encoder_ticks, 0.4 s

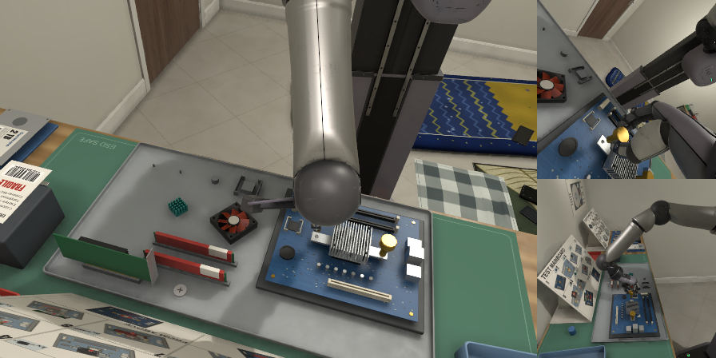R joints 105 27 22 62 -22 -88 -165, 459 -245 890, -4 7 -100, -96 27 6, 18, tips 12 23 104, 20 54 105, 5 55 105, -8 36 47. Torso joints 818. Base. Camera 832 -347 1361, -69 4 -73, 0 100 6
3244,2359,2301,2753,1796,1050,167,18,12,23,104,20,54,105,5,55,105,-8,36,47,818,0,0,2048

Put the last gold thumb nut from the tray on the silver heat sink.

3235,2354,2303,2745,1795,1053,161,3,13,34,101,20,49,104,5,50,103,-8,36,47,818,0,0,2048
